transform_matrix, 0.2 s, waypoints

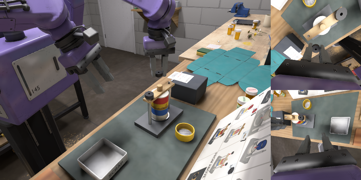R 428 -67 213, 37 20 -91, -5 -97 -24, 40. L 530 121 167, 1 0 -100, -91 -42 0, 26. Base. Camera 685 -425 457, -35 77 -54, 92 38 -6
right matrix: 0.927 -0.052 0.371 0.428 -0.134 -0.971 0.200 -0.067 0.349 -0.235 -0.907 0.213; gripper: 0.040
left matrix: 0.425 -0.905 0.005 0.530 -0.905 -0.425 -0.004 0.121 0.005 -0.003 -1.000 0.167; gripper: 0.026
base: 0.000 0.000 0.000

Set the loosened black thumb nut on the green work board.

right matrix: 0.927 -0.052 0.371 0.428 -0.135 -0.971 0.199 -0.067 0.350 -0.235 -0.907 0.213
left matrix: 0.210 -0.978 -0.006 0.501 -0.978 -0.210 -0.003 0.129 0.002 0.006 -1.000 0.146; gripper: 0.018
